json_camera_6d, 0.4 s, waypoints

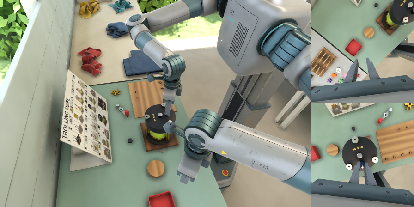R 59 33 892, -3 66 75, 19 -73 66, 16. L 101 229 618, -3 67 74, 44 -66 61, 31. Base. Camera 874, 3 -67 -74
{"right": {"position": [0.059, 0.033, 0.892], "rotation": [-0.982, -0.158, 0.101, 0.185, -0.730, 0.658], "gripper": 0.016}, "left": {"position": [0.101, 0.229, 0.618], "rotation": [-0.898, -0.345, 0.273, 0.439, -0.659, 0.611], "gripper": 0.031}, "base": [0.000, 0.000, 0.000]}

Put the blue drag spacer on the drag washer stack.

{"right": {"position": [0.059, 0.041, 0.901], "rotation": [-0.982, -0.158, 0.101, 0.185, -0.729, 0.658], "gripper": 0.000}, "left": {"position": [0.101, 0.230, 0.618], "rotation": [-0.898, -0.344, 0.274, 0.439, -0.658, 0.612], "gripper": 0.031}, "base": [0.000, 0.000, 0.000]}
